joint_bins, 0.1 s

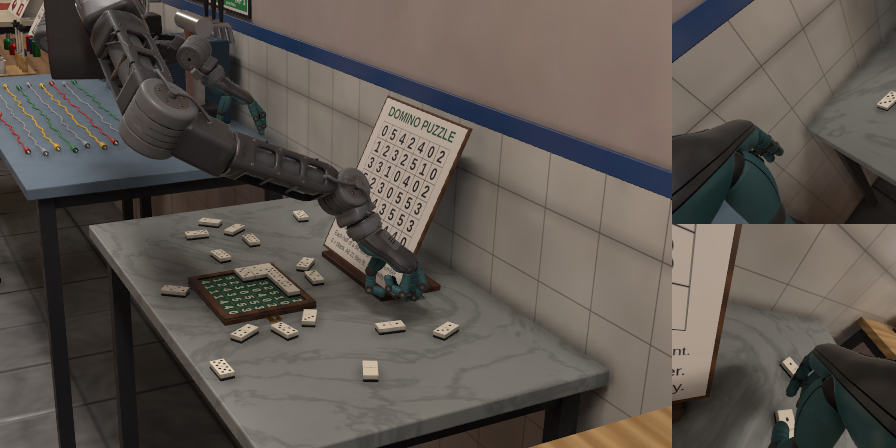R joints 23 64 -50 87 32 -46 64, 522 -486 46, -5 2 -100, 89 -44 -5, 19, tips 17 23 106, 17 71 108, 6 44 74, -10 40 66. L joints -58 41 24 144 26 -53 26, 295 352 154, 0 0 -100, -100 0 0, 96, tips 15 12 123, 21 -106 124, 4 -106 125, -13 -107 122. Torso joints 426. Camera 166 -2021 755, 15 93 -34, 99 -15 2

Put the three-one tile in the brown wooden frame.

137 115 131 106 127 121 129 50 128 128 128 128 128 128 128 128 128 128 128 128 128 128 128 128 128 128 128 255 128 128 128 128 128 128 128 128 128 128 128 128 128
